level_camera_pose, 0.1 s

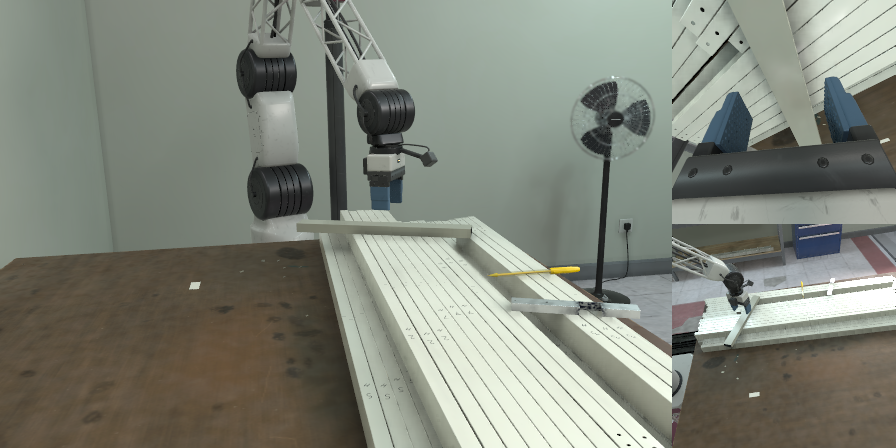R 101 260 1323, 0 100 0, -40 0 -92, 71. Camera 411, -1 23 97, 100 3 0
R525565581500600500460500408071

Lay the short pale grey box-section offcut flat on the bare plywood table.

R523569582500600500472500404071
